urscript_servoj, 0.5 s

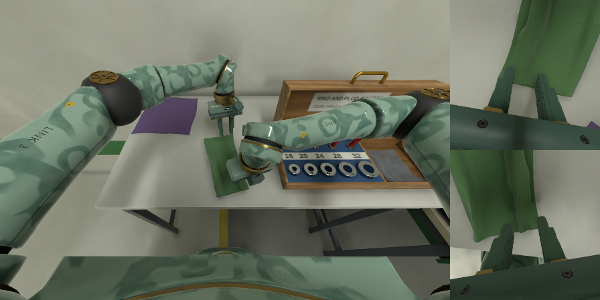R joints 91 26 -98 129 -142 101 54, 347 -56 56, 13 6 -99, 33 -95 -2, 31. L joints 95 -2 -103 48 -104 102 -148, 541 -5 53, -22 -5 -97, -26 96 1, 28. Torso joints 313. Base. Head 0 54. Camera 148 0 479, 58 0 -81, 0 -100 0
servoj([1.5816, 0.4597, -1.7094, 2.2526, -2.4725, 1.7654, 0.9448]) # right
rq_move(183) # right
servoj([1.6571, -0.0328, -1.7892, 0.8371, -1.8176, 1.7835, -2.5917]) # left
rq_move(191) # left
set_torso([0.313])
set_base([0.000, 0.000, 0.0000])
set_head([0.0009, 0.9490])

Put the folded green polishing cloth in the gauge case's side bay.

servoj([1.6424, 0.5486, -1.6957, 2.2683, -2.3793, 1.6358, 0.6194]) # right
rq_move(176) # right
servoj([1.6728, 0.1106, -1.7379, 1.0383, -1.8031, 1.7621, -2.3593]) # left
rq_move(184) # left
set_head([0.0023, 0.9489])
